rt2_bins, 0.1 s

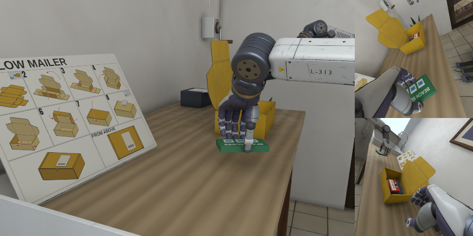R 535 -235 974, 20 24 -95, 61 73 31, 40, tips 15 19 124, 21 74 125, 4 74 125, -13 75 122, -28 77 109. L 556 406 857, 0 -1 -100, -45 89 -1, 51, tips 15 -13 124, 21 -79 126, 4 -79 125, -12 -79 122, -27 -75 109. Base. Camera 415 1091 1079, 40 -89 -24, -91 -41 0

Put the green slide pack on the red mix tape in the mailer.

0 128 128 128 128 128 128 149 128 128 128 128 128 128 128 128 128 128 128 128 128 128 128 130 108 138 129 128 117 159 128 128 128 128 128 128 128 128 128 128 128 128 128 128 128 128 128 128
